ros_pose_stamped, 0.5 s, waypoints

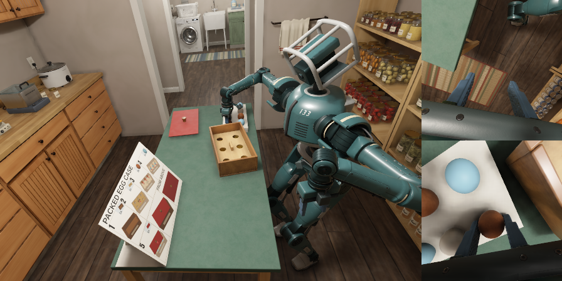R 289 -444 51, 0 0 -100, 58 82 0, 42. L 290 381 179, 0 0 -100, -99 15 0, 60. Base. Camera 685 765 839, -17 -79 -58, -95 29 -10
right_pose: {position: {x: 0.2886, y: -0.4441, z: 0.0509}, orientation: {x: 0.302, y: 0.953, z: -0.002, w: 0.003}}
right_gripper: {position: 0.0415}
left_pose: {position: {x: 0.2901, y: 0.3808, z: 0.1789}, orientation: {x: 0.651, y: -0.759, z: 0.001, w: 0.001}}
left_gripper: {position: 0.0596}
base: {forward: 0.0000, left: 0.0000, turn_left: 0.000}

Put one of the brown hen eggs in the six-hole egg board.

right_pose: {position: {x: 0.2946, y: -0.4304, z: 0.1327}, orientation: {x: 0.300, y: 0.954, z: -0.003, w: 0.004}}
right_gripper: {position: 0.0404}
left_pose: {position: {x: 0.2900, y: 0.3799, z: 0.1790}, orientation: {x: 0.651, y: -0.759, z: 0.001, w: 0.001}}
base: {forward: -0.0001, left: -0.0002, turn_left: 0.000}
